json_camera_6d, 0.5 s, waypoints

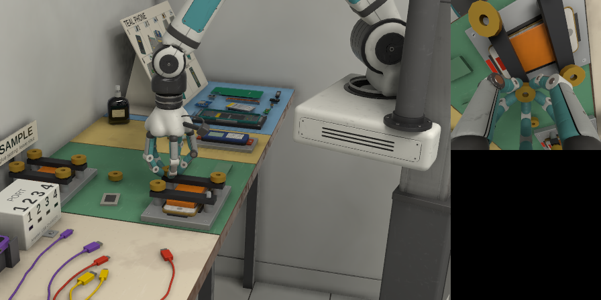R -127 42 1458, -3 93 38, -100 -4 1, 28, tips 0 -22 146, 21 -7 146, 13 17 146, -13 18 146, -22 -6 146. Base. Camera 654, 3 -93 -37
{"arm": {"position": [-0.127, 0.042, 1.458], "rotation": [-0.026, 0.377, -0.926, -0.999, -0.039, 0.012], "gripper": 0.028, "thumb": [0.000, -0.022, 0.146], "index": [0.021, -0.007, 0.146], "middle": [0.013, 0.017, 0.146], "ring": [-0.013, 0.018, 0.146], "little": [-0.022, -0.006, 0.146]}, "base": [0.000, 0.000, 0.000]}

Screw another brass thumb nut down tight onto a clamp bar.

{"arm": {"position": [-0.126, 0.041, 1.458], "rotation": [-0.888, 0.148, -0.435, -0.458, -0.345, 0.819], "gripper": 0.013, "thumb": [0.000, -0.015, 0.143], "index": [0.011, -0.005, 0.142], "middle": [0.005, 0.009, 0.141], "ring": [-0.007, 0.010, 0.141], "little": [-0.010, -0.006, 0.141]}, "base": [0.000, 0.000, 0.000]}
